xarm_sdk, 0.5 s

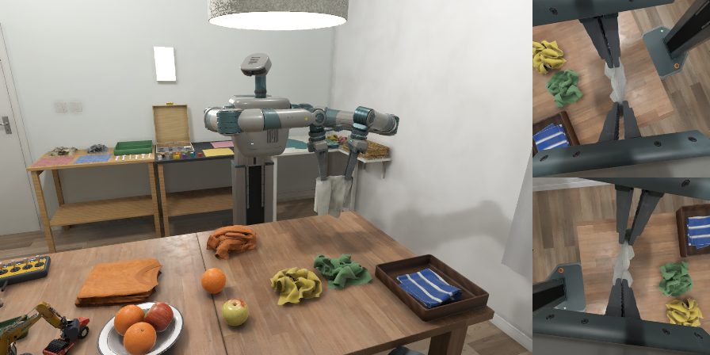R 531 138 276, 5 18 -98, 97 -25 0, 2. L 555 240 278, -5 -17 -98, -97 25 0, 10. Base. Camera 1712 -487 712, -91 29 -32, 30 95 0
right.set_servo_cartesian([531.4, 137.9, 275.7, 180.0, -10.7, 75.6])
right.set_gripper_position(16)
left.set_servo_cartesian([554.7, 240.1, 277.8, 179.8, -10.4, -104.5])
left.set_gripper_position(65)
base.move(0.0, 0.0, 0.0)

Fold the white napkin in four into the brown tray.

right.set_servo_cartesian([531.2, 137.5, 230.9, 180.0, -10.4, 75.5])
right.set_gripper_position(0)
left.set_servo_cartesian([555.5, 240.1, 233.4, 179.9, -10.3, -104.4])
left.set_gripper_position(40)
base.move(-0.2, 0.0, 0.0)
